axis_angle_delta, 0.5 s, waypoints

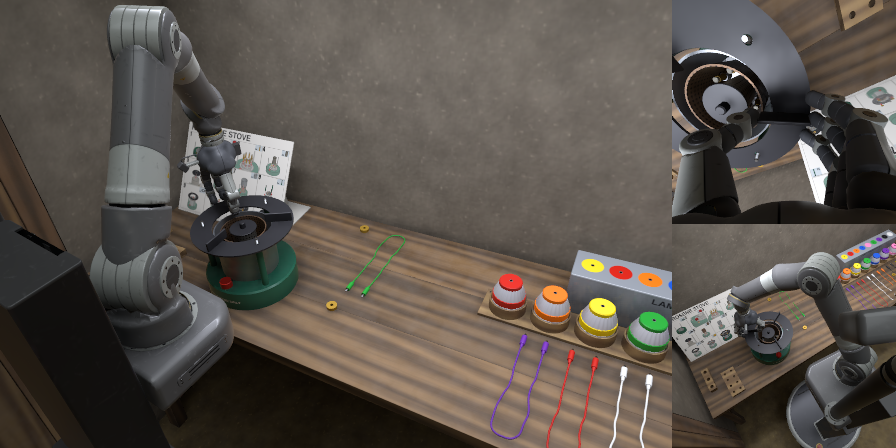R 509 292 1016, 0 -2 -100, 43 90 -2, 66, tips 0 -45 175, 30 36 178, 0 44 178, -30 36 178. Base. Camera -260 -678 1764, 64 50 -58, 57 -82 -8

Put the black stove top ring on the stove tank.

position: 0.1 0.1 -0.1; rotation: -0.89 0.43 0.12 0.3; gripper: 8.9; thumb: 0.0 -1.1 0.0; index: 0.0 1.8 0.0; middle: 0.0 1.1 0.0; ring: 0.0 1.8 0.0
base: 0.0 0.0 0.0
